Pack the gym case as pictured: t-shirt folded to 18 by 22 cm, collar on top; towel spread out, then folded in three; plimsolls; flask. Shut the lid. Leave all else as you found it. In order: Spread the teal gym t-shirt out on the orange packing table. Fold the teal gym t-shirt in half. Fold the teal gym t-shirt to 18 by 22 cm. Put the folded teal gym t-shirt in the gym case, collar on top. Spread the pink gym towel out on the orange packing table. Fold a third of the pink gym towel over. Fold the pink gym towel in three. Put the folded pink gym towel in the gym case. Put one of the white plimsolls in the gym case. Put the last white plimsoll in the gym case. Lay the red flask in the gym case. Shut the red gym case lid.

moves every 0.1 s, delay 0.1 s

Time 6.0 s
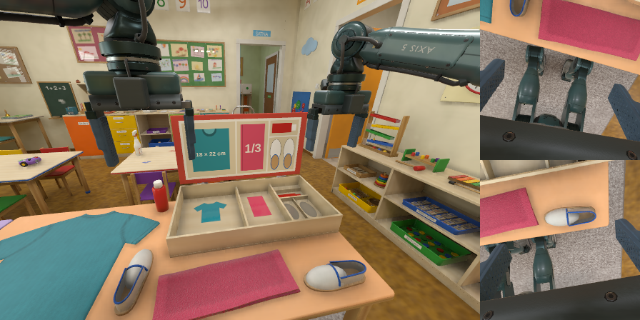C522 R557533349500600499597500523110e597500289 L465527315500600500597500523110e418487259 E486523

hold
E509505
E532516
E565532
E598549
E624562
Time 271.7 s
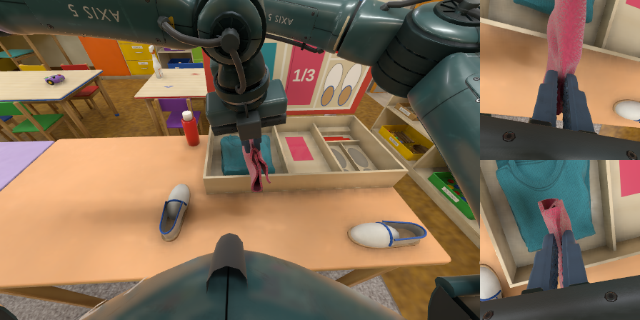C544 R504556356516598513598483506007e559513310 L508556315515595526598483506008e425498295 E497545

B503467500
B503468500
B503470500
B503471501
B503473501
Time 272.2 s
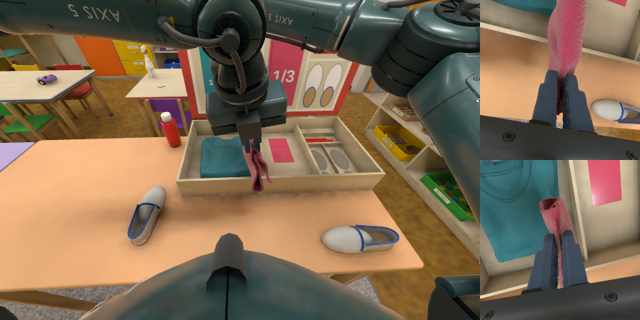C544 R504556356516598513598483506007e559513310 L508556315515595526598483506008e425498295 E497545

B502475500
B502477500
B502479500
B502481500
B501483500
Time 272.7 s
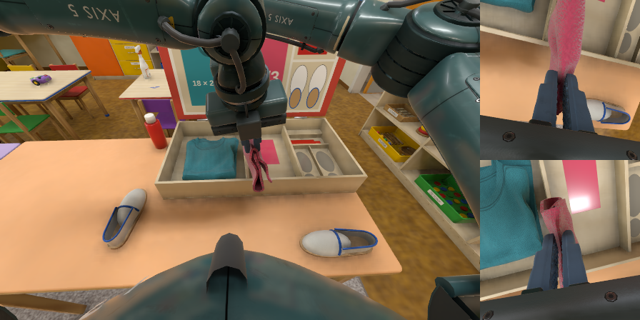C544 R504556356516598513598483506007e559513310 L508556316515595526598483506008e425498295 E497545

B501485500
B501487500
B501490500
B501492500
B501494500
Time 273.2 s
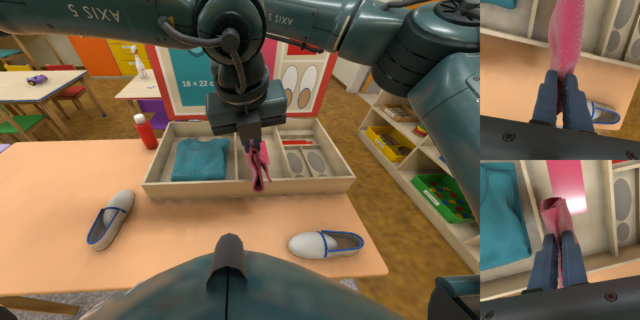C544 R504556356516598513598483506007e559513310 L508556315515595526598483506008e425498295 E497545

B500496500
hold
hold
hold
hold
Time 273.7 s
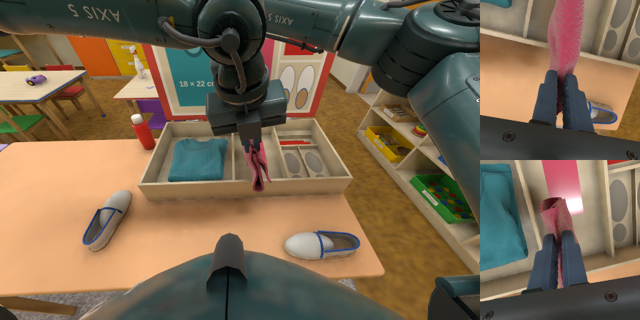C544 R504556356517598513598483506007e559513310 L508556316515595526598483506008e425498295 E497545

hold
hold
hold
hold
R501500502 L501500502
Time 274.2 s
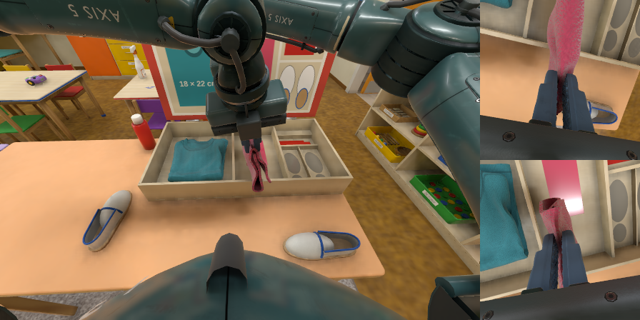C544 R504556356517598513598483506007e559513310 L508556315515595526598483506008e425498295 E497545

R502500504 L502500504
R504501506 L504501506
R507502509501500500500 L506502509
R510502513 L509502513501500500500
R512502517501501501500 L511502516501501501500
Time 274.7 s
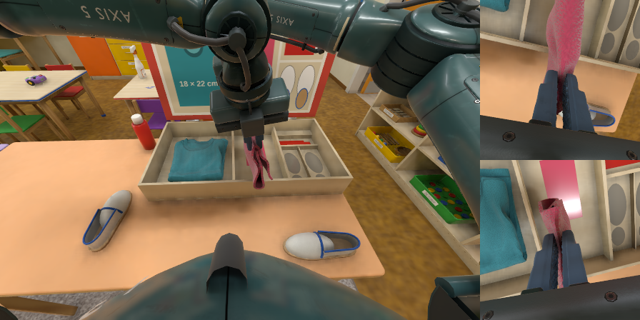C544 R506557359516598513598483506007e559514310 L509557318515595526598483506008e427498296 E497545

R514503520 L513503520
R516503522 L515503522501500500500
R516503524501501501500 L515503523501500500500
R516503523502501501500 L515503523501501501500
R514503521 L514503521
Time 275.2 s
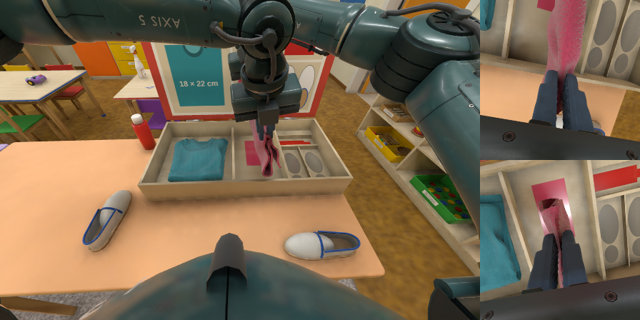C544 R514558370514598514599485505007e560516311 L516558329514595527599485505008e435501299 E497545

R513502518501500500500 L512502518501500500500
R509502514501500500500 L509501514502500500500
R507501511 L507501510
R505501507 L504501507
R503501505 L503501504
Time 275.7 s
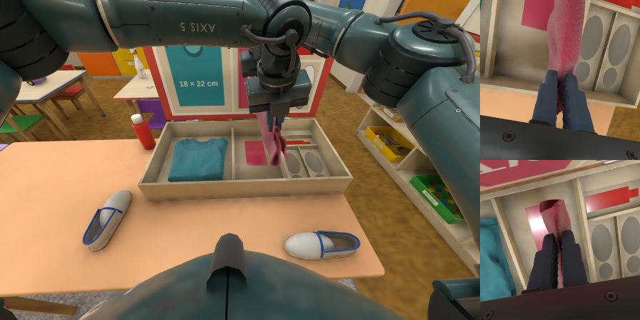C544 R520559379514598516599486504007e558518311 L522559338513595528599486504008e443504301 E497545

L502500502
hold
hold
hold
hold
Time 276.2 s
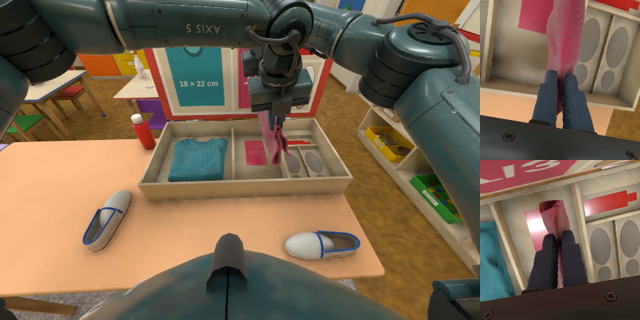C544 R520560380514598516599486504007e557518311 L523560339513595528599486504008e444505302 E497545

hold
hold
hold
hold
hold
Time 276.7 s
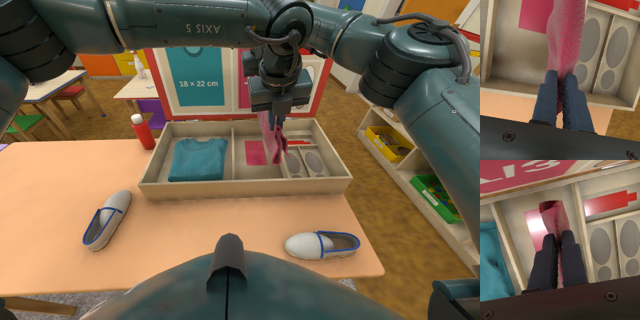C544 R520560380514598516599486504007e557518311 L523560339513595528599486504008e444505302 E497545

hold
hold
hold
hold
hold
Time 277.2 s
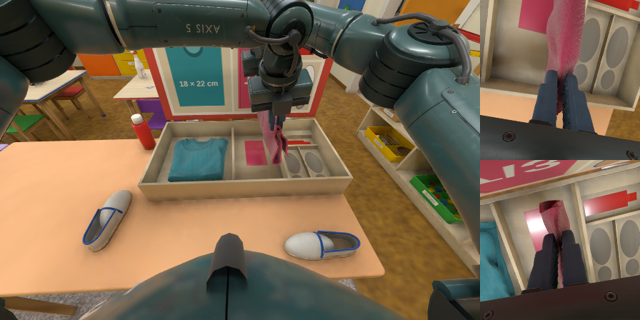C544 R520560380514598516599486504007e557518311 L523560339513595528599486504008e444505302 E497545

R503505500500501500500 L502506500
R505511500 L504512501500501500500
R506515501 L506515501
R506514501 L506514500
R505514500 L505514500500500500500
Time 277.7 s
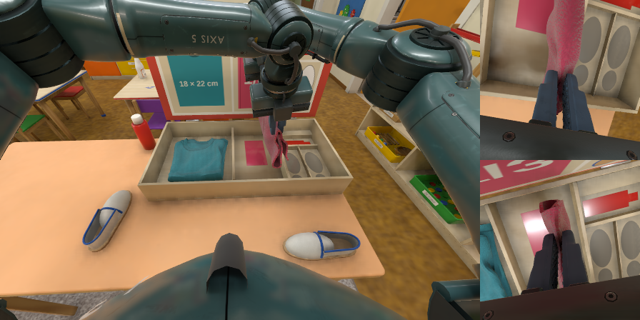C544 R522564380514598516599486503007e560520312 L524564339513595528599486503008e446507302 E497545

R505514500 L504514501
R505514500 L503514501
R504514501501500501500 L503515500
R502515500 L502515500e503504501
R501515500500501500500 L501515500
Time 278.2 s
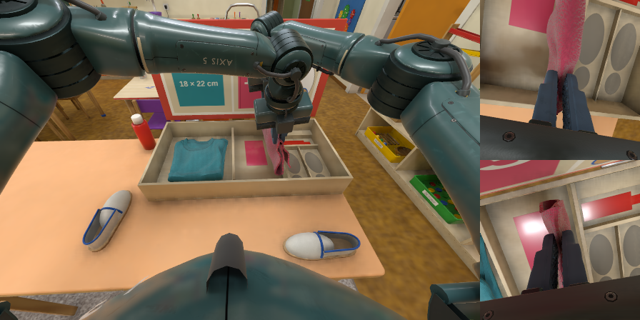C544 R525571380513598516599486503007e564523312 L527571339513595528599486503008e448510304 E497545

R500515500500501499500 L501515500500501499500
R500515500500500498500 L500516500
R501516500 L500516500500500498500
R500515500500500498500 L500515500500500498500
R500514500500500498500 L500514500500500498500
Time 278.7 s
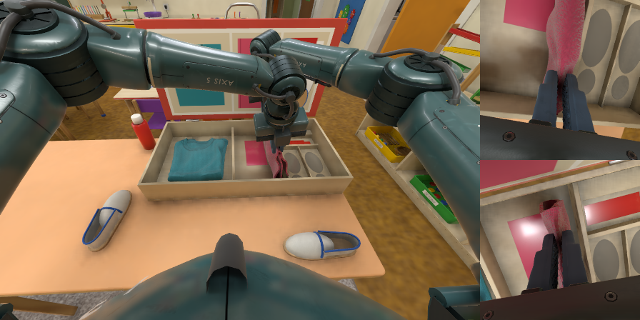C544 R525580380514598516599485503007e565527313 L527580339514595528599485503008e448513305 E497545

R499513500500500498500 L499513500500500497500
R497511500500500497500 L497511500500500496500
R493510500500500496500 L494509499500500496500
R491509499500500496500 L491509499500500497500
R489509499501500496500 L489509499500500497500
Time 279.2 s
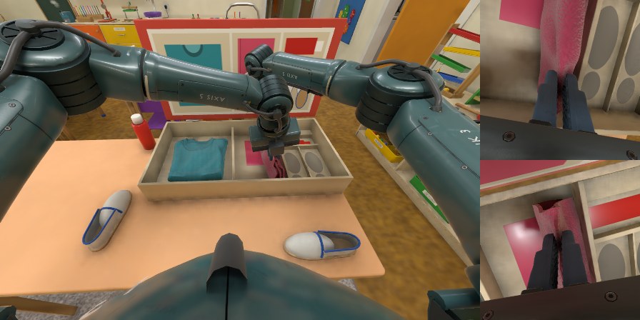C544 R523586380519597516598480503007e561530313 L526586339519594528598480503008e445517306 E497545

R489509499 L489509499
R489509499 L490509499
R490509500500500501500 L490509499
R490509500500500502500 L490509499500500501500
R491509499500500502500 L490509500500500502500
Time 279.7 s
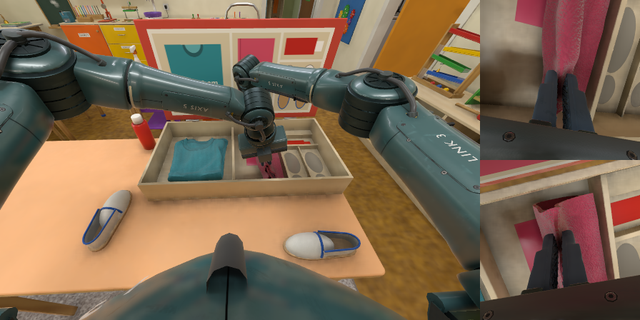C544 R518591380522596517597478503007e555533313 L520591339521594528597477503008e438519306 E497545

R491509499500500502500 L491509500500500502500
R492509500500500502500 L492509500500500502500
R493509500500500502500 L493508500500500503500
R494508500500500503500 L494508499500500503500
R494508500500500503500 L495508499500501503500
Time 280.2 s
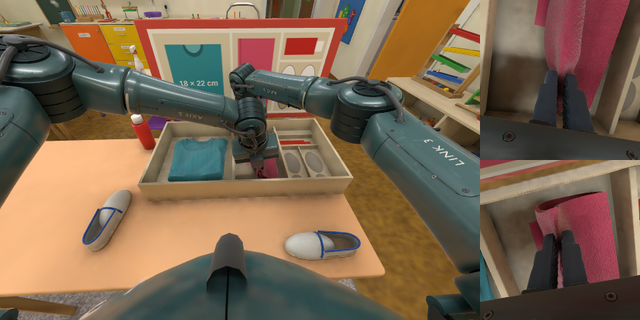C544 R513596380518597517598482503007e552536313 L515596339517595528598482503008e437520306 E497545

R495507500500500503500 L495508500500501503500
R495507500500500503500 L495508500500500504500
R496508500500500504500 L496508500500500504500
R496508500500500504500 L496507500500500503500
R497507500500500503500 L496507500500500503500
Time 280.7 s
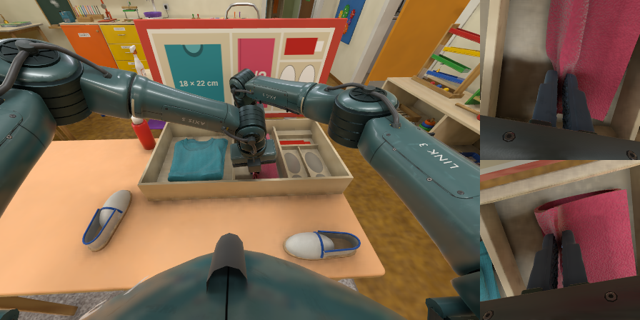C544 R510600380512598517599488503007e553538313 L513601338511595528599488502007e438521307 E497545

R497506500500500503500 L497507500500500503500
R498504500
L500501500499500501500
hold
hold
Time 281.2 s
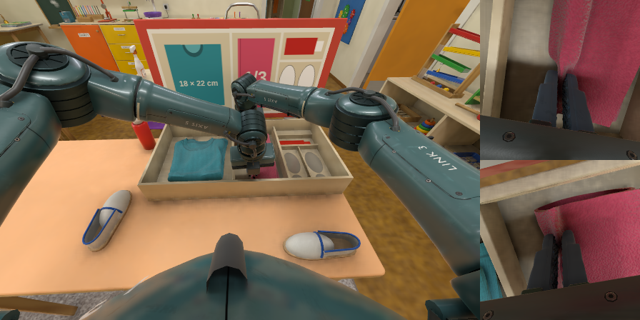C544 R509603380508598517600491503007e553540313 L511603339508596528600491503007e440522307 E497545

R499500500499500501505 L499501499500500501510
R498500499499500503509 L498501499500500502509
R498500499499500503500 L497500499501500503500
R499500500500500503509 L498499500501500503508
R498500500500500503500 L498499500500500503500
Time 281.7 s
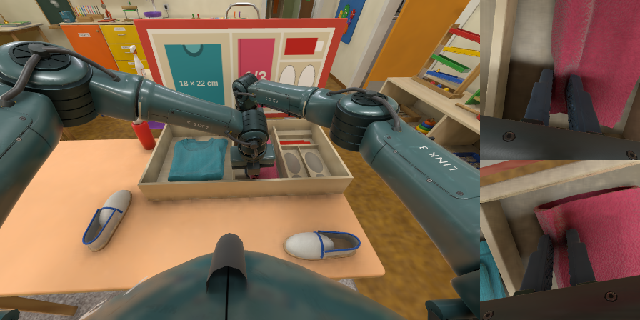C544 R509603379505599515600494503016e554540313 L511603338505596528600494503017e440522307 E497545

R499500500500500503500 L498499500500499503508
R499498500500500502500 L499498500500499502500
R500495500500500502500 L500496500500500502500
R500491500 L500491500
R500488500 L500487500
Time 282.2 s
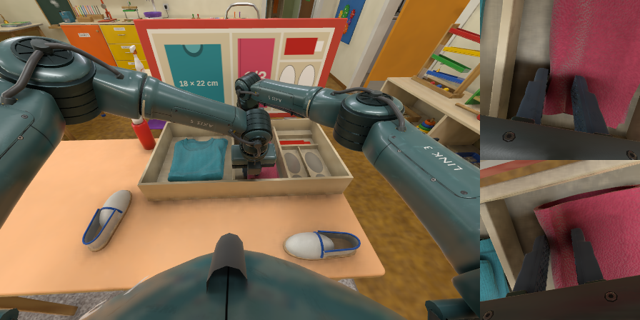C544 R508602379501599516600499503025e556540314 L510602338500596528600499503026e442521307 E497545

R499485499499500501500 L500485500500500501500e501490498
R500483500 L500484500e501488497
R501482500 L501482499
R500481499 L500481499
R500478498 L500478498
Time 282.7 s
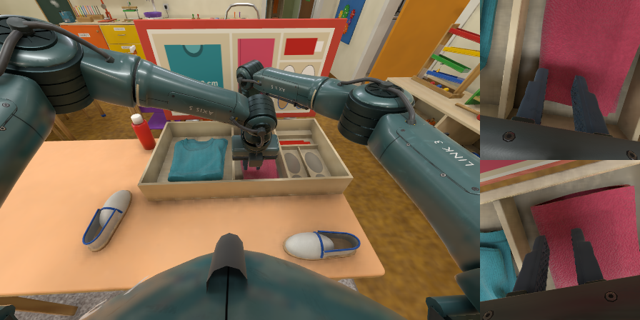C544 R508594379499599515600500503025e557536314 L510594338499596528600500503026e442516306 E497545

R500476497 L500476497
R500476497 L500476496
R501477496 L500477496
R501479495 L501479495
R501482495 L500483495
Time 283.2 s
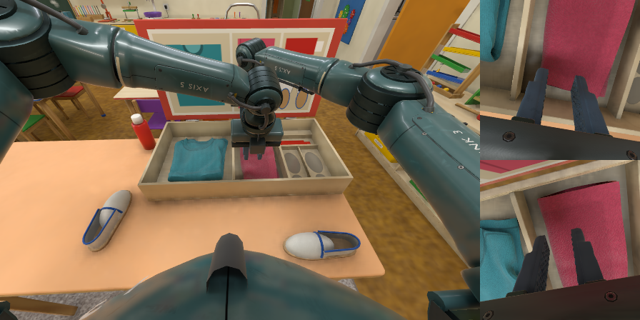C544 R508581378499599515600500503025e559530313 L510581336499596528600500503026e440509303 E497545

R502485494 L498487494498500500500
R504487493 L496489493497500500500
R508488493499500500500 L492490491497499500500
R511488492 L489490490497499500500
R513489490499500500500 L486491489497500500500
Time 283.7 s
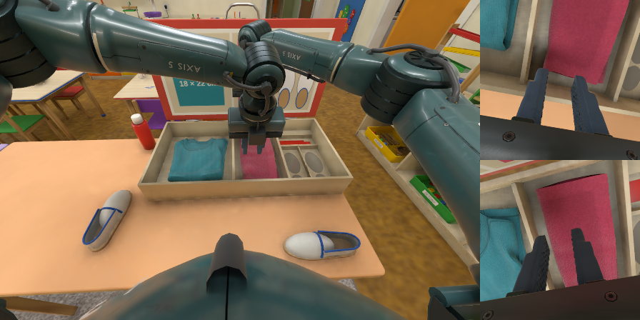C544 R510573374499599514600500503025e563525313 L508574333499597525600500504026e437506302 E497545

R515490489498499500500 L483491489498500500500
R518491489 L480493487497500500500
R520491488499500500500 L478493486497500500500e478493492
R521492487 L476494486497500500500
R522493487499500500500 L474495485
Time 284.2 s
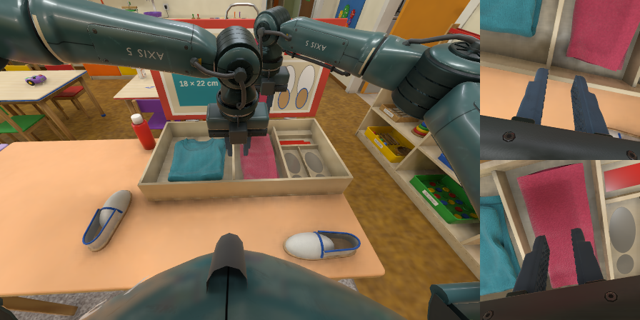C544 R519568368499599512600500504025e574523310 L499570326500598520600500504026e427503299 E497545

R523495487498500500500 L473496485497499500500
R524496486 L472496484497499500500
R526497485499500500500 L472498483497500501500
R525497486 L472499484498500501500
R515499492499500500500 L483500490498500500500
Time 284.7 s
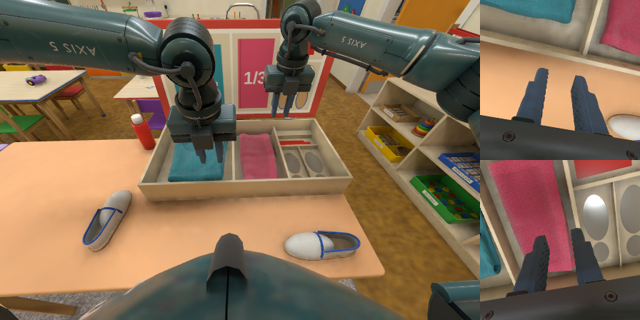C544 R532565361499599511600500504025e589522306 L484567318500599516600500504026e412503293 E497545

R505500497 L494500497499500500500
hold
hold
hold
hold
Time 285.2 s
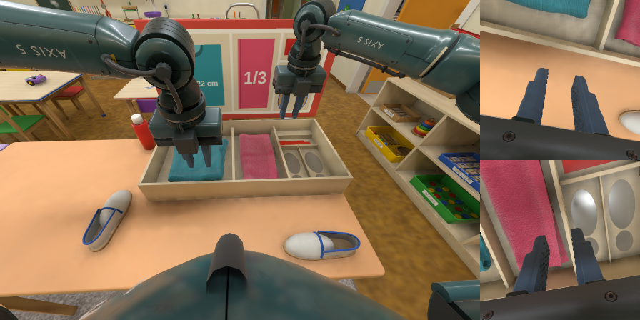C544 R536565358499599510600500504025e593522304 L479567315499599514600500504026e407503291 E497545

B500499500
B499498500
B499496501
B498495501
B498495501
B498495501
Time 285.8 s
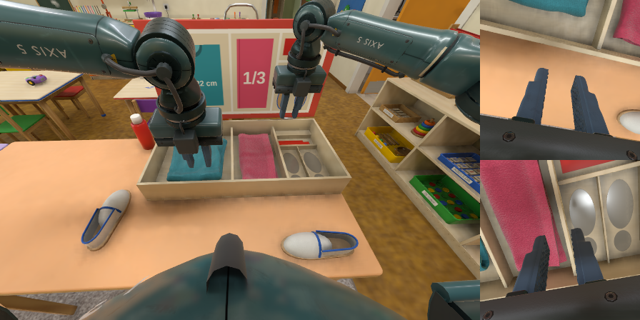C544 R536565358499599510600500504025e592522304 L479567315499599514600500504026e408503291 E497545

B498494501
B498493501
B497492501
B497491502
B497491502
